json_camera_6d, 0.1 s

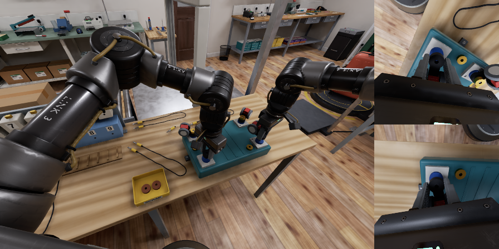R 331 45 641, 0 71 70, -81 41 -42, 33. L 78 111 574, 0 72 70, -62 -55 56, 33. Base. Camera 601, 0 -71 -70
{"right": {"position": [0.331, 0.045, 0.641], "rotation": [0.582, 0.573, -0.578, -0.814, 0.407, -0.415], "gripper": 0.033}, "left": {"position": [0.078, 0.111, 0.574], "rotation": [-0.784, 0.431, -0.446, -0.620, -0.549, 0.560], "gripper": 0.033}, "base": [0.000, 0.000, 0.000]}

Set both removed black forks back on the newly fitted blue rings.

{"right": {"position": [0.331, 0.048, 0.644], "rotation": [0.582, 0.574, -0.576, -0.813, 0.408, -0.415], "gripper": 0.001}, "left": {"position": [0.078, 0.114, 0.578], "rotation": [-0.784, 0.433, -0.445, -0.620, -0.549, 0.560], "gripper": 0.023}, "base": [0.000, 0.000, 0.000]}
